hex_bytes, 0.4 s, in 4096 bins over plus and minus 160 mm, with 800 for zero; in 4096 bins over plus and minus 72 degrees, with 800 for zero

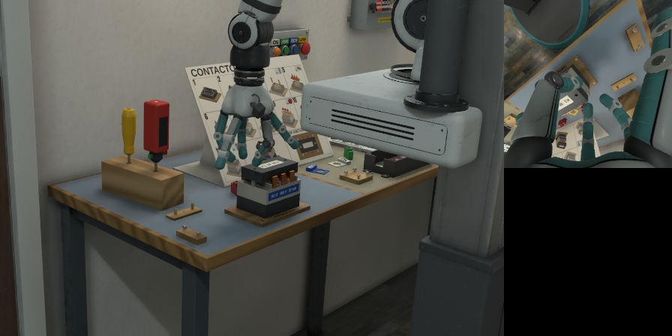R 5 405 1348, 0 100 0, -74 0 67, 40, tips 0 -27 147, 113 -37 129, 17 24 147, -17 24 147, -111 -36 131. Base. Camera 548, 1 30 95, 100 -4 0

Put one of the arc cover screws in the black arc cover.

C6D78A9397FA7F9808DF680084D8038008008007D27BB8028277C3806800800800800800800
